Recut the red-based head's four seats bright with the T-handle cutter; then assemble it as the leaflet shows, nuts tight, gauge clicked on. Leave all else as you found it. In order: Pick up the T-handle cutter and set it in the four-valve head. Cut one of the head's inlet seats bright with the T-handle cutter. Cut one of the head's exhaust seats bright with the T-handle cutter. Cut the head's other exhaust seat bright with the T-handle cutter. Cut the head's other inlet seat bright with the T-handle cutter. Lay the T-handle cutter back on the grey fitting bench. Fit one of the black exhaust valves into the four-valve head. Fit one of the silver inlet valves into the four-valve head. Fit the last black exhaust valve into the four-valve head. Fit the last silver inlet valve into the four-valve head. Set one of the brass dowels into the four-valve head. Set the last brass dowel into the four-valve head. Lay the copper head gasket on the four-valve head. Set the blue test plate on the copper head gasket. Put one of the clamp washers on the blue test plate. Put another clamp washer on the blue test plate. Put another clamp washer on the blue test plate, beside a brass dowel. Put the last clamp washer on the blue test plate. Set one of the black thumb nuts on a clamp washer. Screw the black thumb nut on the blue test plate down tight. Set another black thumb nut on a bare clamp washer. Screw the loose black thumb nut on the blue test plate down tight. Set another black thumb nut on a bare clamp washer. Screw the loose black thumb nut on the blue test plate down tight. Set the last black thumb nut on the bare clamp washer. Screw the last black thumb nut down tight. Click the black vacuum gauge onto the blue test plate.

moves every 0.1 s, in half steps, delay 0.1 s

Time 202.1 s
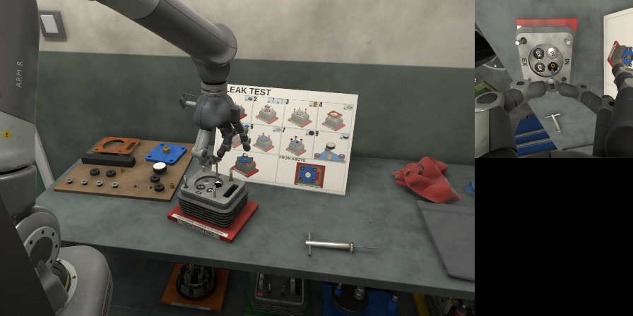C531 R486613436500600500553500585017t500476658i530600674m500517660r470599674e428497371

R501526503
R500526500
R504520495504500506500
R512516492511500515500
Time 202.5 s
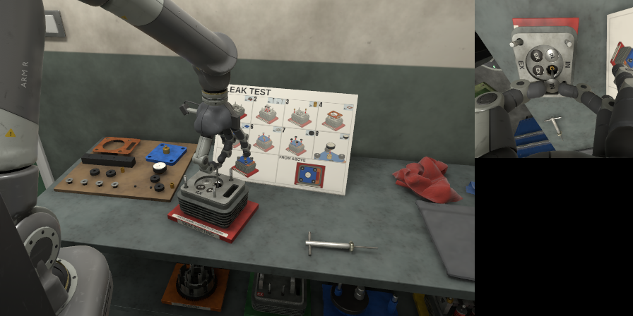C531 R486619436498600501553500585017t500476658i530600674m500517660r470599674e429498373

R508510490515500510500
R494504489515502489500
R478498496505502472500
R475498507488502471500
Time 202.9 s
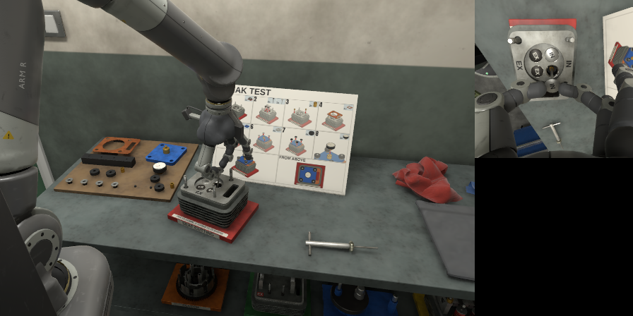C531 R485620434503600509554491584017t500477658i530600674m500517660r470599674e428496368

R489500522474500485500
R505502526469500503500
R516500515477502519500
R523500503494502530500
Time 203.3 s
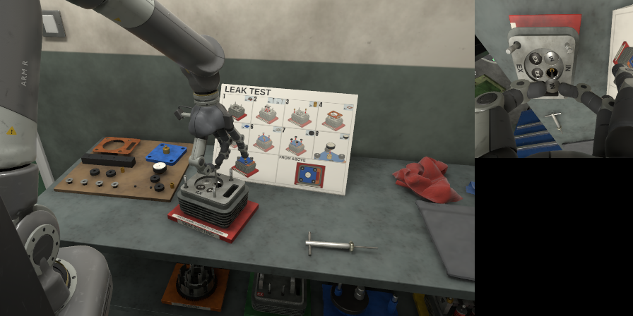C531 R484620438506599492554504584017t500477658i530600674m500517660r470599674e426499376

R521500491513500527500
R512500481528500516500
R499498482524502499500
R487500495504502484500
